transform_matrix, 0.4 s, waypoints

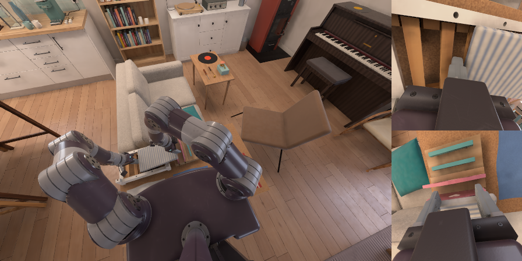R 387 -13 169, 12 -37 -92, -99 0 -13, 72. L 405 272 65, 12 -36 -92, -5 -93 36, 0. Base. Camera 8 -18 944, 50 -16 -85, -30 -95 0
right matrix: -0.050 -0.992 0.117 0.387 -0.930 0.003 -0.368 -0.013 0.364 -0.127 -0.922 0.169; gripper: 0.072
left matrix: 0.992 -0.053 0.116 0.405 -0.007 -0.931 -0.364 0.272 0.127 0.360 -0.924 0.065; gripper: 0.000
base: 0.000 0.000 0.000

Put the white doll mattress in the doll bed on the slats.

right matrix: -0.049 -0.992 0.118 0.387 -0.930 0.003 -0.367 -0.013 0.364 -0.128 -0.923 0.168
left matrix: 0.992 -0.053 0.116 0.405 -0.007 -0.931 -0.364 0.270 0.128 0.360 -0.924 0.063
